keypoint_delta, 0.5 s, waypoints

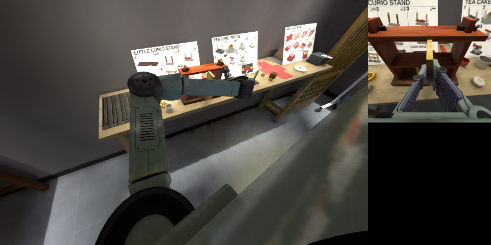R 155 379 616, -30 42 85, 94 1 33, 9. Base. Camera 1328, 0 76 65, 100 0 0

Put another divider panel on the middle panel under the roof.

R495500516509500502492499496 B500500500
